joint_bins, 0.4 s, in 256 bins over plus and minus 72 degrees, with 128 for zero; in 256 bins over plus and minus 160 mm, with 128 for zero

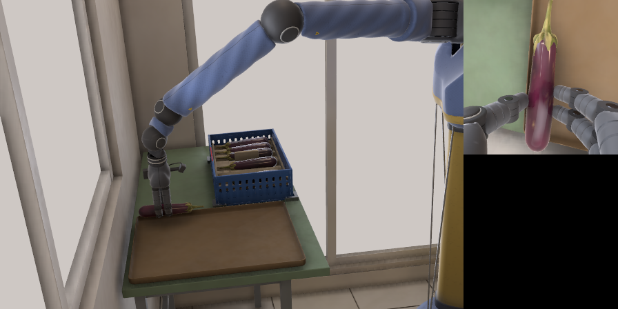R joints 105 43 136 61 28 41 121, 525 -1051 915, -18 -9 -98, 88 42 -20, 32, tips 0 -28 176, 15 26 178, -15 27 178. Torso joints 820. Base. Camera 2005 -267 1765, -87 -31 -38, -31 95 -7

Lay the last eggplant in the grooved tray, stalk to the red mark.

136 110 103 160 140 93 87 28 128 128 128 128 128 128 128 128 128 127 128 128 128
